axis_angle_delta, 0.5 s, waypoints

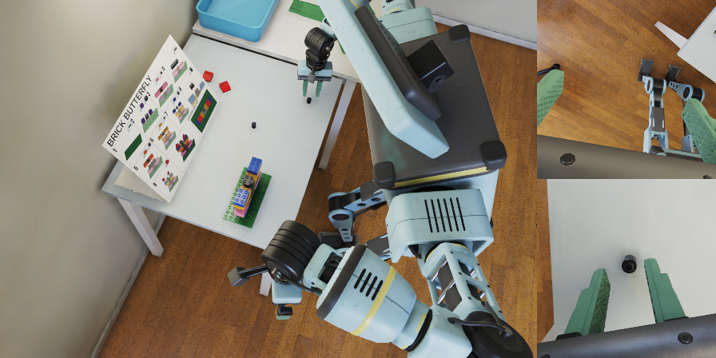R 223 -396 793, 0 18 -98, 100 -4 -1, 33. L 386 355 1176, 0 0 -100, 0 -100 0, 110. Base. Camera 458 552 2023, -6 -45 -89, -100 2 5

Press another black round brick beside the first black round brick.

right position: 0.1 -0.1 -1.6; rotation: -0.58 0.71 -0.39 0.1
left position: 0.0 0.0 0.0
